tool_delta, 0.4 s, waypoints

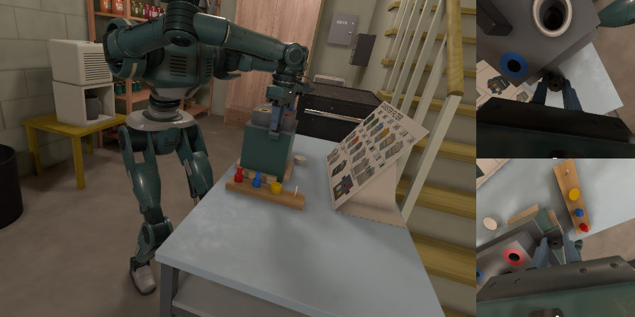R 148 228 838, 0 100 0, -50 0 -86, 27. L 216 229 1051, 0 100 0, -37 0 93, 27. Base. Camera 433, 5 39 92, 99 -13 0

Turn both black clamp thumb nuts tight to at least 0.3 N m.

R501501500500500610491 L501501500500500610491 B500500500
